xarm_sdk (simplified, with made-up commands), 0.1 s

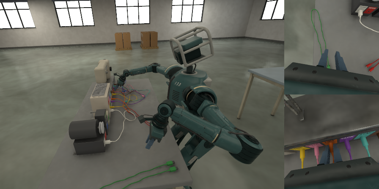R 567 -528 54, 61 0 -79, 0 -100 0, 12. L 355 371 159, 37 -6 -93, -17 -99 -1, 23. Base. Camera 426 879 672, -9 -89 -45, -99 11 -3
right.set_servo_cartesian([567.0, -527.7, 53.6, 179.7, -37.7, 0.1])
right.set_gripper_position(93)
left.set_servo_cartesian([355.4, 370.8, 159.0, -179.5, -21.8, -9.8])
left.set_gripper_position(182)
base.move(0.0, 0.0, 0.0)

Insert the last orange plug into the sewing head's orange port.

right.set_servo_cartesian([566.3, -527.0, 54.5, 180.1, -38.0, -0.1])
right.set_gripper_position(224)
left.set_servo_cartesian([355.3, 371.0, 158.9, -179.5, -21.8, -9.8])
